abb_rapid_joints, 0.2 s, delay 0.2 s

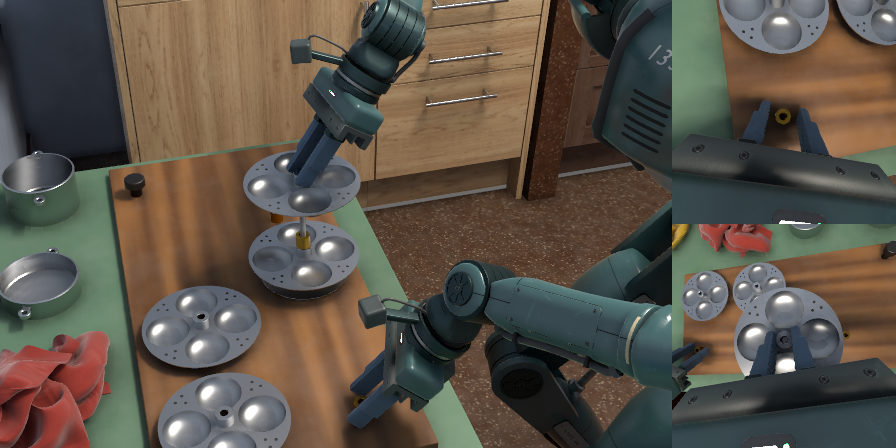R joints 118 16 -113 98 -99 56 70, 538 13 958, 55 18 -82, 31 -95 0, 20. L joints 100 66 -120 120 -130 49 63, 488 267 810, 57 -9 -82, -16 -99 0, 37. Torso joints 297. Base. Camera 581 986 1611, -7 -79 -60, -100 9 0
T_ROB_R: MoveAbsJ [117.8,15.8,-113.0,98.0,-98.9,56.4,70.2], vmax, fine, tool0;
T_ROB_R: g_MoveTo 20.3;
T_ROB_L: MoveAbsJ [100.1,65.6,-120.3,120.3,-130.3,48.9,62.9], vmax, fine, tool0;
T_ROB_L: g_MoveTo 36.6;
Set_torso [297.0];
Set_base [0.0,0.0,0.0];

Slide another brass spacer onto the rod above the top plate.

T_ROB_R: MoveAbsJ [115.1,15.3,-114.8,98.6,-103.1,54.7,73.3], vmax, fine, tool0;
T_ROB_R: g_MoveTo 0.0;
T_ROB_L: MoveAbsJ [100.0,65.6,-120.3,120.3,-130.5,48.8,62.9], vmax, fine, tool0;
T_ROB_L: g_MoveTo 0.0;
Set_base [-0.1,-0.2,0.0];
